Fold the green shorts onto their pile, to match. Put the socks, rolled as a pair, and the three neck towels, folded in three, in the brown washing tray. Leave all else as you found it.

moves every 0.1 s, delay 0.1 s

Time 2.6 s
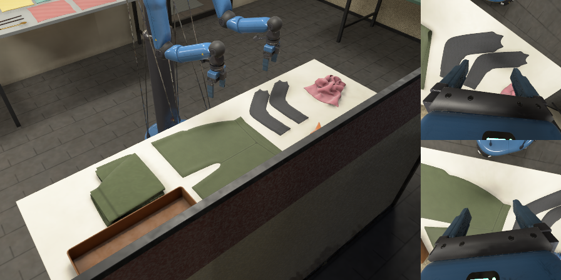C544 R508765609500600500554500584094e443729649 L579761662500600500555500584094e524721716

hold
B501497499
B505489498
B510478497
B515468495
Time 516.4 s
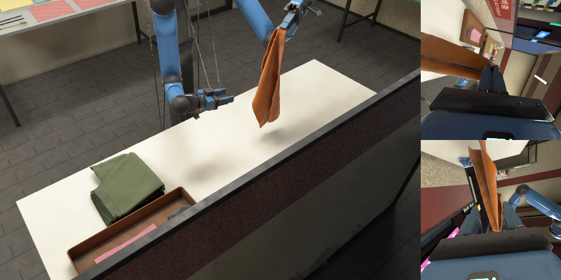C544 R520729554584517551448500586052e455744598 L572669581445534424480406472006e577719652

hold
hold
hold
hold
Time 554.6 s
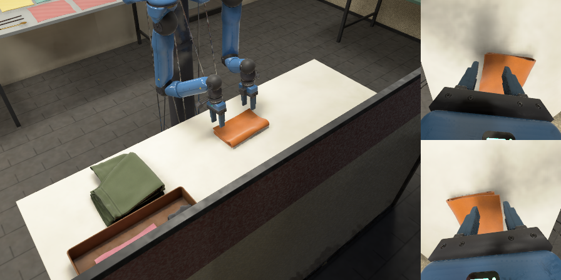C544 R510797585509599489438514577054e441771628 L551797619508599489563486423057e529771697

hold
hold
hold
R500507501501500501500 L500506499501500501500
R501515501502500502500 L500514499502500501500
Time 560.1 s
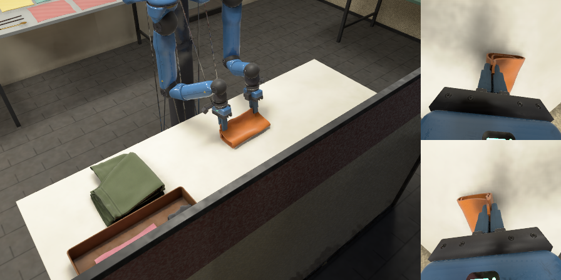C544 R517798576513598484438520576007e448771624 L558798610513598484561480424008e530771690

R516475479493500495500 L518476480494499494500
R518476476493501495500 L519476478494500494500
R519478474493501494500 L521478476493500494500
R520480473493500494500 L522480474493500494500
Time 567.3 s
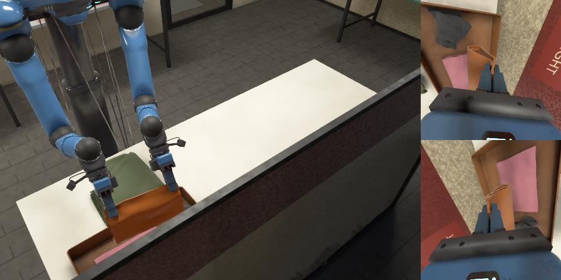C544 R419747413530579447461561569007e355738498 L465748439529579446539439431007e430734541

B501471496
B501477496
B501482497
B501487498
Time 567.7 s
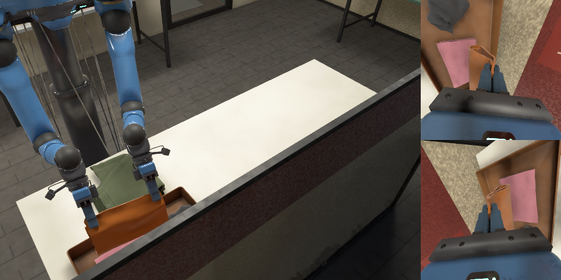C544 R406747404529579446462561570007e344738490 L453748430529579446538439430007e419734533

B500493499
hold
hold
R501499502500500500500 L501499502500500500500
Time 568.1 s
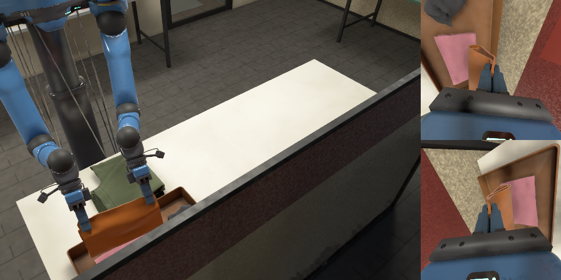C544 R402747402529579446463561570007e341738488 L449748427529579446537439430007e416734530

hold
hold
hold
hold
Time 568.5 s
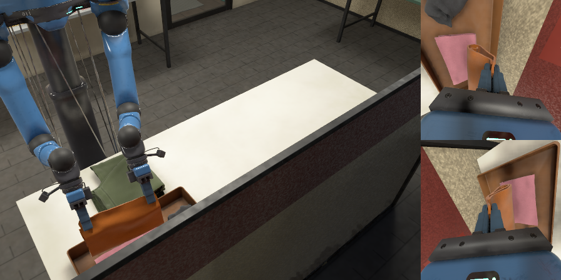C544 R403747402529579446462561570007e341738488 L450747428528579446538439430007e416734530

hold
hold
hold
L500500500
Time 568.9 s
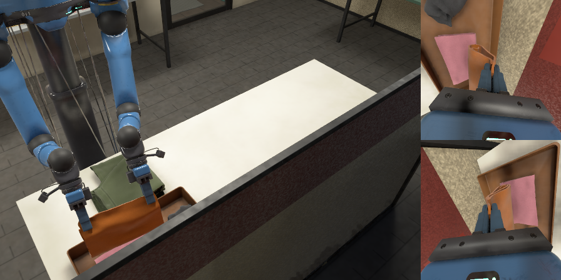C544 R403747402529579446462561570007e341738488 L450748428528579446538439430007e416734530

hold
hold
hold
hold
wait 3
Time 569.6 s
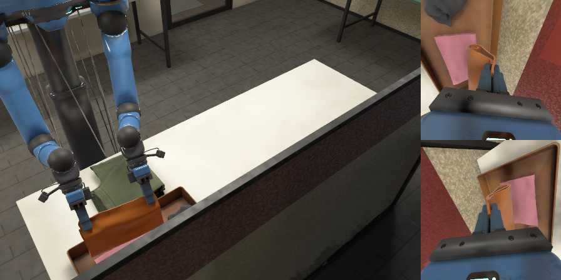C544 R403747402529579446462561570007e341738488 L450748428528579446538439430007e416734530

hold
hold
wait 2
R504501494499499500500 L503501498499499499500
R508501488498498499500 L505501495498498498500
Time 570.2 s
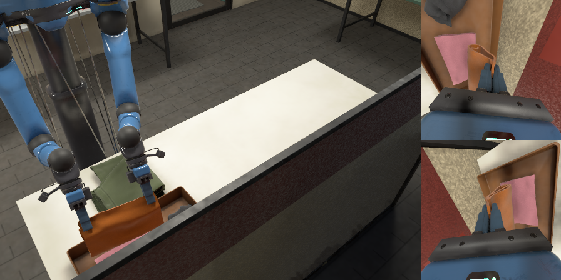C544 R403747402529579446462561569007e341738488 L450748427529579446538439431007e416734530

R510502486497497498500 L506502493497497498500
R510504484497497498500 L507503492497496498500
R512505483496496497500 L508505492497496497500
R513506482496496497500 L508506491496496497500
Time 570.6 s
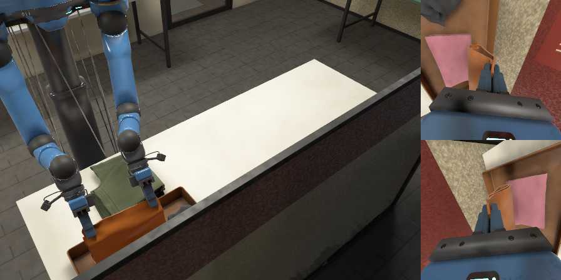C544 R408748395534576445461565565007e342737485 L453749424533576444539435435007e416734530

R512509482495496497500 L509508491496495497500
R513510482495495497500 L510510491495494497500
R513512483495494497500 L510512490495494496500
R512514484495495497500 L511514489495494496500
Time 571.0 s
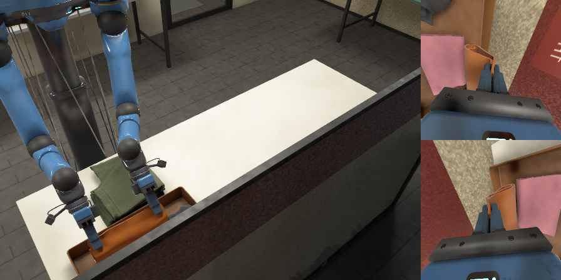C544 R414753387541571443459570558007e343735482 L456753420541571442541429443007e416733529

R511518484495497497500 L511517489495496497500
R511520484495498496500 L511520488496498497500
R510524486495499497500 L511524489496499496500
R507528490496500498500 L510528491
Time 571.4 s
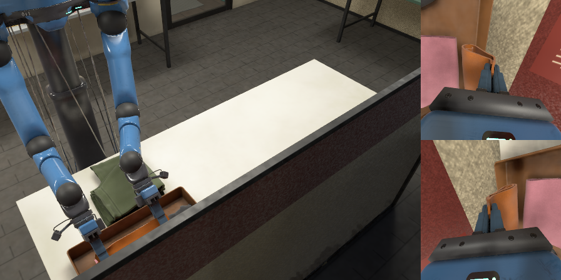C544 R419761381547565440460576551007e344733480 L461761414547565440540424449007e416732527

R501529498500500500500 L504530499500499500500
R494528506504500503500 L497528507504499503500
R488527514507501506500 L489527515507500506500
R483526519509501507500 L485525521509500507500
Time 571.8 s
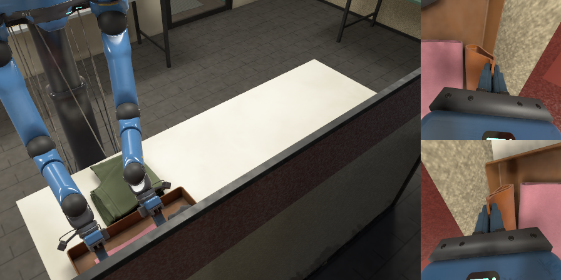C544 R419773381546568442458574553007e345733479 L461774414545568442542426447007e417731526

R482524521509500507500 L484524523510500507500
R482524520510500508500 L484524522510500508500
R484523519510500509500 L485523520510500508500
R484522518510500508500 L486522519510499508500
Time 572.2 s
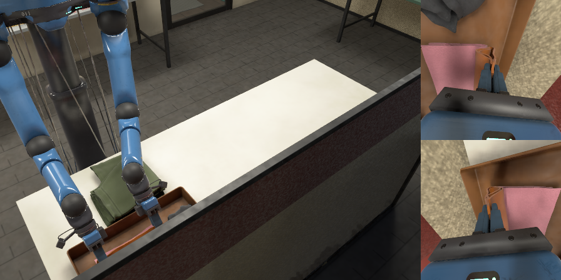C544 R412783390538580453451561562007e343735481 L454784423537579452549439438007e416733529

R485522517509500507500 L488522518510499507500
R486521516508501507500 L488521517509500507500
R488520514508501507500 L489520516508500506500
R489519513507500506500 L491519515508500505500
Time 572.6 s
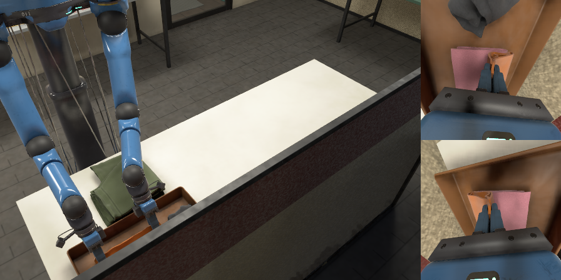C544 R407793397529588463445547569007e342736482 L449793430529588463555453431007e415734530

R491517511506500505500 L492518512507500505500
R491517510506500505500 L493516511506500505500
R493514507505500505500 L494514510506500504500
R493512507504500504500 L495512508505499503500
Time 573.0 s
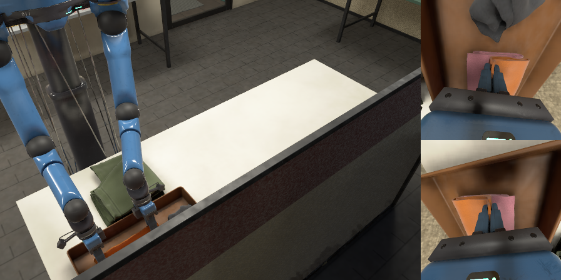C544 R403800401523593471442537573007e342735482 L445800434522593471557463427007e416733529

R495508505503500502500 L497508506503499502500
hold
hold
hold
hold
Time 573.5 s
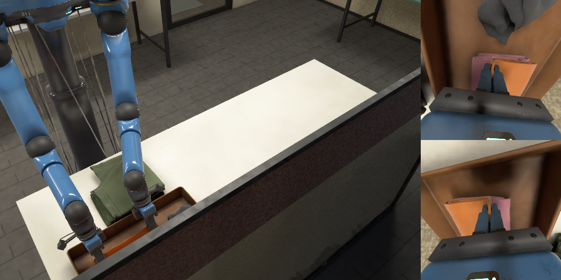C544 R402802403521594474441533574007e343735481 L444802436521594473559466426007e416733528

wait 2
R497500501501501502505 L498501503502500501505
R495500502502501503510 L497501504504500502510
R495501502502500503500 L497501505504500502500
R495501502502500503519 L497500505504500502518
R495500503503501502500 L497501506504500502500
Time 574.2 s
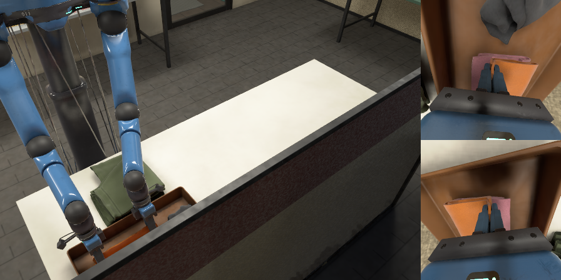C544 R401802403518595476441530575007e343734481 L443802436519595476559470425007e416732527

R496500503503501502513 L497500505503500503526
R497500503502500502500 L497500504503500503500
R497499504502500502507 L497500504503500502533
R497498504503500503500 L497498503503500502500
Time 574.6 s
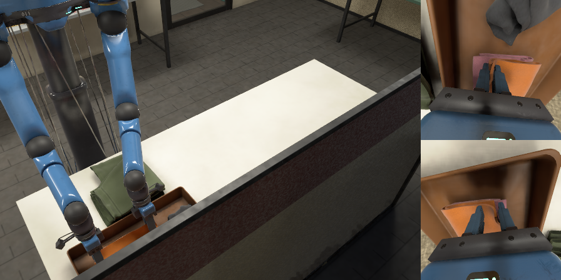C544 R399802404515597480440526576033e343734480 L442803438515597480560475424019e416732527

R498498503503500503508 L497498503503500502514
R498498503503500502500 L498498503503500502500
R498498503502500502500 L498498503503500502500
R499498502501500501500
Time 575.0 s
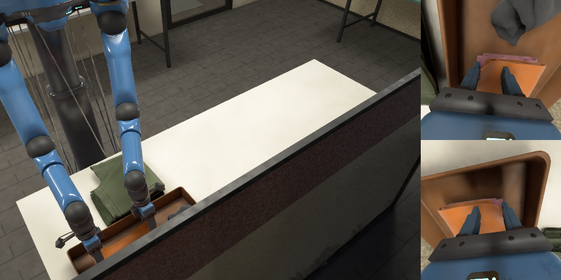C544 R398802406512598484440520577048e344733479 L441802440513598485560480423048e416731526

R500499501
hold
L500499500
R500500500500500500503 L500499500500500500503
R500494500 L500494500
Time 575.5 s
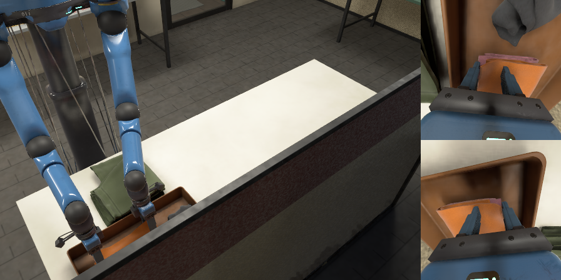C544 R398802406511598485440519577048e344733479 L441802440512598486561482423048e417731525

R500485500501500500506 L500485499500500501506
R501477500 L500477499
R501471499501499500500 L500470499
R502467499 L501466498
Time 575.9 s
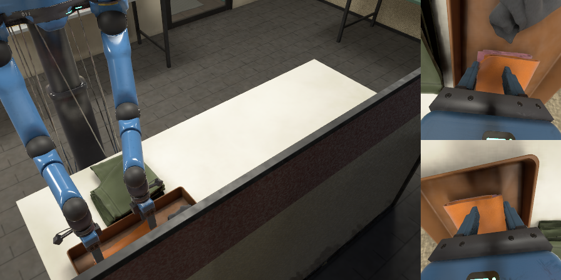C544 R398794406511598486439518577054e344733479 L441794440511598486561482423054e417731526

R502463498 L501463497499500500500
R503463497500500499500 L502464497
R503465496499500499500 L503466497499500499500
R502471497499500499500 L503470496
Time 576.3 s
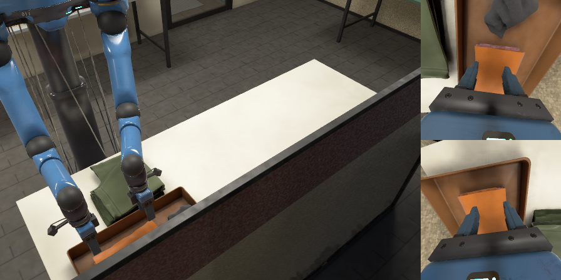C544 R399778405512598486439519577054e345732477 L441778438511598485561481423054e417730525

R502475498499500499500 L502475497499500499500
R502484498 L502484498
R501493499 L501493499
R500499500
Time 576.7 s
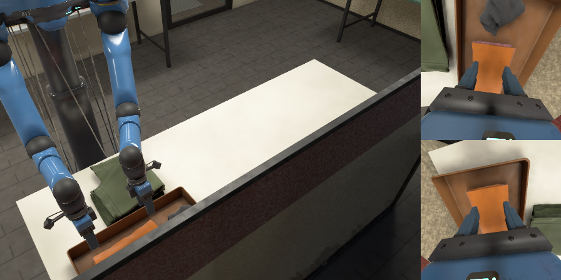C544 R400769404513598484439520577054e346730476 L442769437512598483561479423054e418729523

hold
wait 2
L499500501
hold
hold
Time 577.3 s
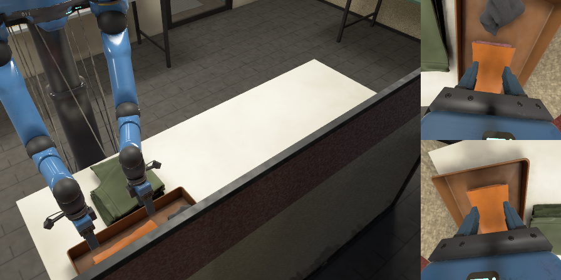C544 R400769404513598484439520577054e346730476 L442769437512598483560479423054e418729523

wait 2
B500503500
B499507500
B498511500
B498515500
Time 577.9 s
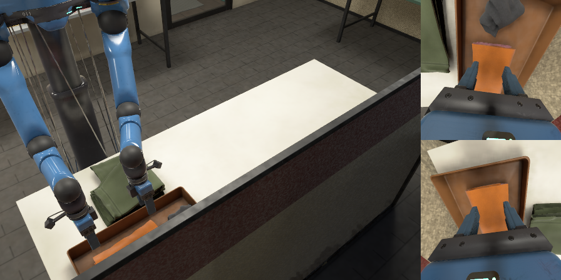C544 R401770405513598485439520577054e347730477 L443769438512598484560479423054e419729524

B498519500
B497521500
B497524501
L499499500 B497528501
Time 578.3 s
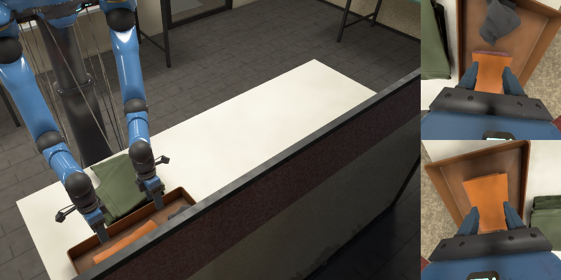C544 R408769411513598484439520577054e353730482 L450769444512598484561479423054e425729529

B496532500
B495534500
B495537500
B495540500
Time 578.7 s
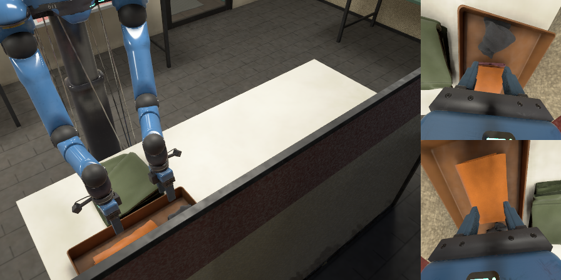C544 R419769420513598484439520577054e364730490 L461769453512598484561479423054e435729538

B495544501
B494546501
B494548500
B493550500
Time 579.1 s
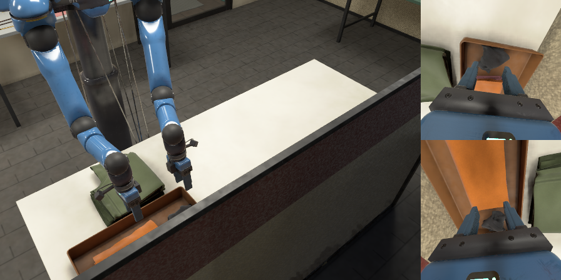C544 R435769432513598484439520577054e379730503 L476769466512598484561479423054e450729550

B493553501
B493555501
B493557501
B493558500
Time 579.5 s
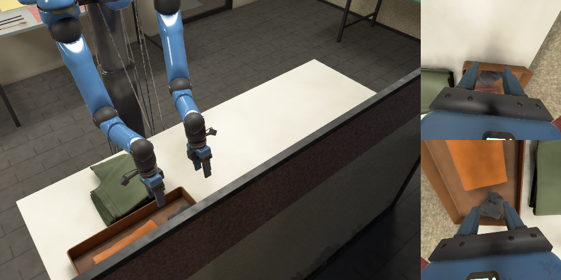C544 R453769448513598484439520576054e397730518 L495769482513598484561479423054e468729565

B492560500
B492562501
B492563501
B492563501
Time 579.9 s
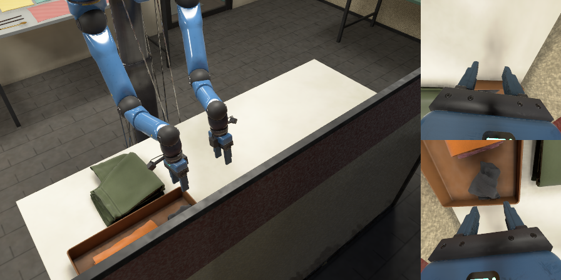C544 R474769466513598485439520576054e417730535 L516769499512598484561479424054e488729583

B491564501
B492565501
B492566500
B492566500
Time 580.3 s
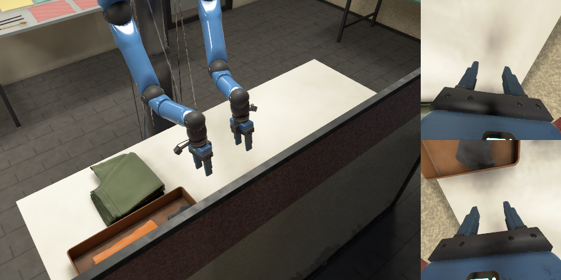C544 R496769484513598484438520576054e439730553 L538769518513598484561479424054e510729601

B491565501
B492565501
B492565501
B492564501
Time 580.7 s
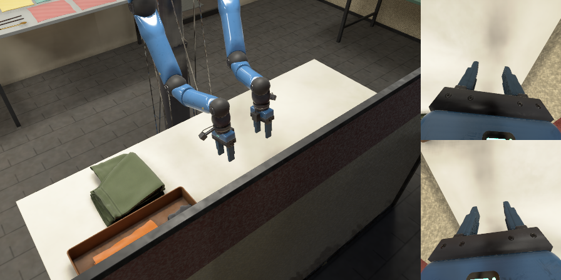C544 R519769503513598484438520576054e462730572 L561769537512598484561479424054e532729621

B491563501
B492563500
B492561500
B493560501
